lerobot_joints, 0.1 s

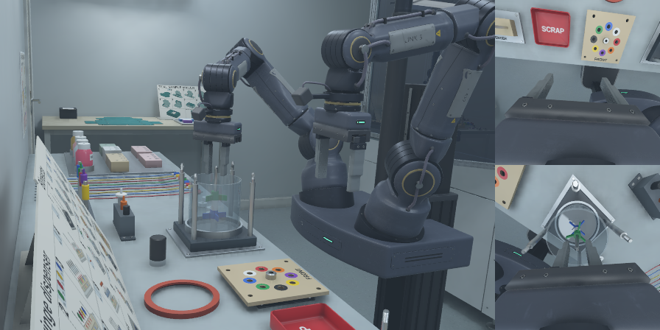R joints 8 39 51 94 -45 79 12, 441 -61 182, 0 0 -100, 70 -71 0, 30. L joints -25 -2 -32 103 -21 78 -2, 353 335 248, -1 0 -100, 1 -100 0, 93. Torso joints 524. Base. Camera 838 1057 432, -39 -90 -19, -92 39 5
{"right_j1.pos": 7.6, "right_j2.pos": 38.9, "right_j3.pos": 50.8, "right_j4.pos": 94.2, "right_j5.pos": -45.3, "right_j6.pos": 79.4, "right_j7.pos": 11.9, "right_grip.pos": 28, "left_j1.pos": -25.2, "left_j2.pos": -1.9, "left_j3.pos": -32.3, "left_j4.pos": 102.7, "left_j5.pos": -21.3, "left_j6.pos": 77.8, "left_j7.pos": -2.3, "left_grip.pos": 85, "t1.pos": 524.2, "forward.pos": 0.0, "left.pos": 0.0, "turn_left.pos": 0.0}

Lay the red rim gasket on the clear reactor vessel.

{"right_j1.pos": 7.4, "right_j2.pos": 37.1, "right_j3.pos": 52.8, "right_j4.pos": 91.4, "right_j5.pos": -43.4, "right_j6.pos": 83.7, "right_j7.pos": 10.6, "right_grip.pos": 27, "left_j1.pos": -22.9, "left_j2.pos": 7.7, "left_j3.pos": -33.9, "left_j4.pos": 100.2, "left_j5.pos": -16.4, "left_j6.pos": 70.4, "left_j7.pos": -5.1, "left_grip.pos": 48, "t1.pos": 526.2, "forward.pos": 0.1, "left.pos": 0.0, "turn_left.pos": 0.0}
